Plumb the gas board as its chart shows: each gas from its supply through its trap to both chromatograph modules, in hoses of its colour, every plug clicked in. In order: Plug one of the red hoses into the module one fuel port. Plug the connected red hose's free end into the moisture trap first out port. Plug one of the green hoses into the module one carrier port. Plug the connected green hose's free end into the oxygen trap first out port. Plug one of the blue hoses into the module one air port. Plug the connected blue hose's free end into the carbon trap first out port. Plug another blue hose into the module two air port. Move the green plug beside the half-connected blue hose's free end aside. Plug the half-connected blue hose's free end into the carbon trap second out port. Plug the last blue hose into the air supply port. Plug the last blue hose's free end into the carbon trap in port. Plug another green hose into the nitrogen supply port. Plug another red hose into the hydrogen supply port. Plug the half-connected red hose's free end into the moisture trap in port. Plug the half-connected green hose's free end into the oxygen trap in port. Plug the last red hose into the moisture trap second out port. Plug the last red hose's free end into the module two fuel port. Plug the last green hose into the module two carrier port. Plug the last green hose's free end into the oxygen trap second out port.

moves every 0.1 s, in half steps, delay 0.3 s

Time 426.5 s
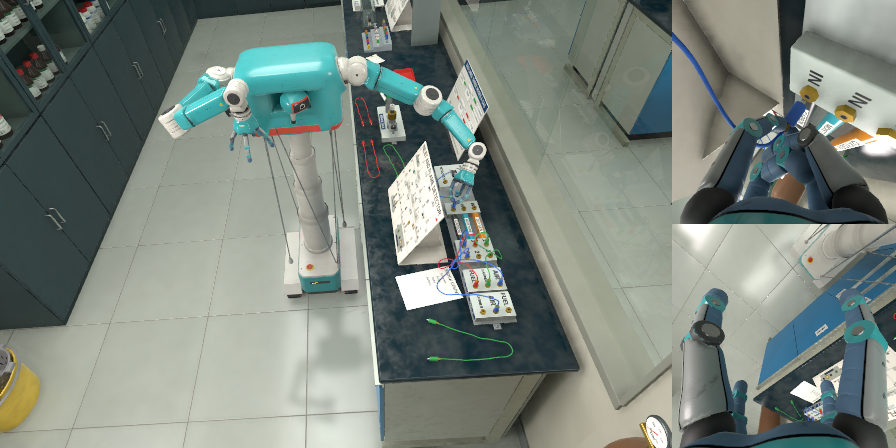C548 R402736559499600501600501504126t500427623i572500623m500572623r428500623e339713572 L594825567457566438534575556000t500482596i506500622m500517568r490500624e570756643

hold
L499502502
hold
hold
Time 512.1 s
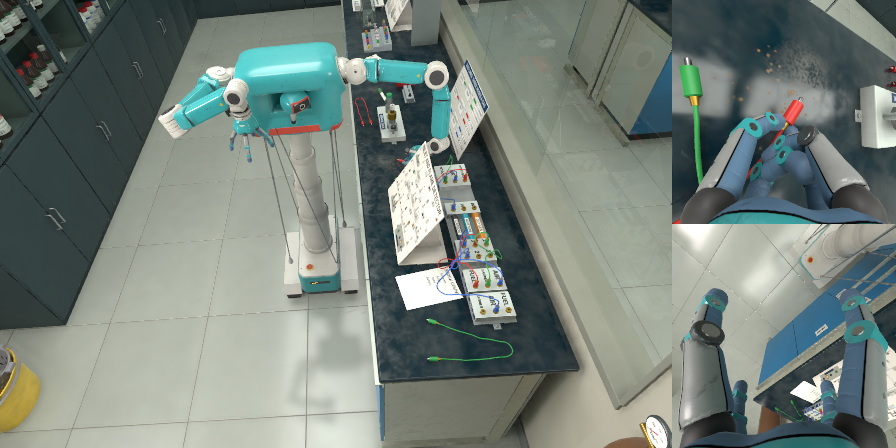C548 R402736559499600501600501504126t500427623i572500623m500572623r428500623e339714572 L551837645439571536439430536000t500483596i507500624m500517568r492500624e577729647

L542482544505508487500
L561492561507512479500
L569498564508514471500
L564500549510514461500
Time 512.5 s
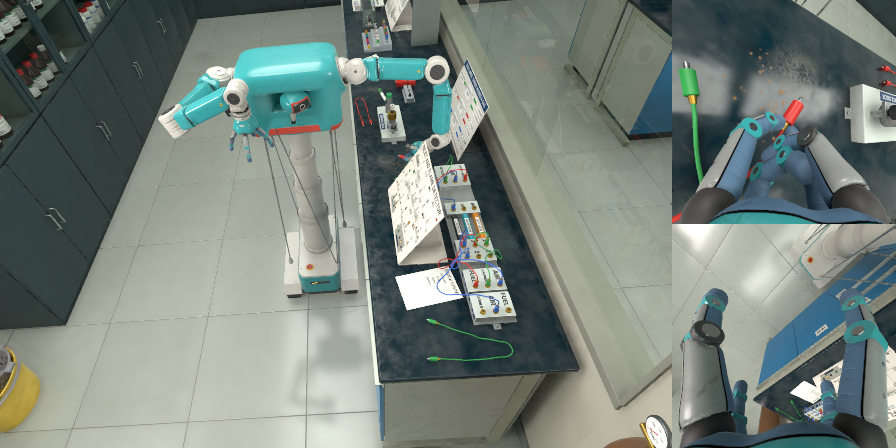C548 R402736559499600501600501504126t500427623i572500623m500572623r428500623e339714572 L556831650444573539437432537000t500482596i507500624m500517568r492500624e577723650

L554496527510514454500
L545494512510512454500
L538494503508508456500
L535494500504506454500
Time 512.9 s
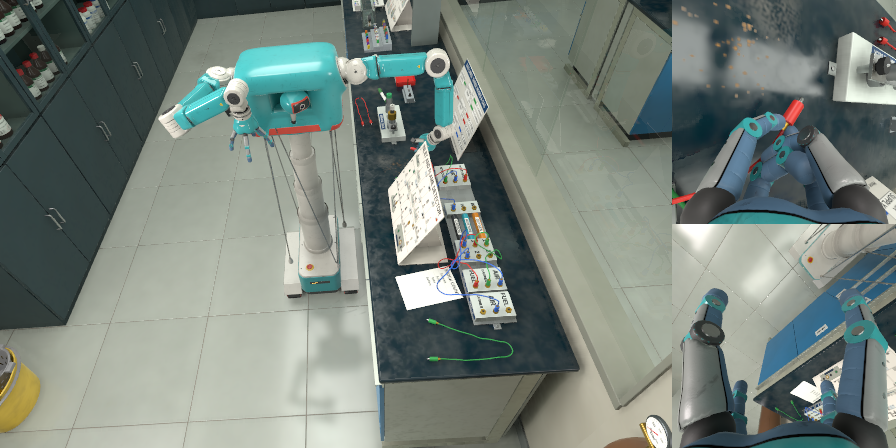C548 R402736559499600501600501504126t500427623i572500623m500572623r428500623e339714572 L569831660466581548426446540000t500482596i507500624m500517568r492500624e577717652

L533492499502504453500
L532492496500502452500
L534492492499500452500e499502487
L535492489495496450500
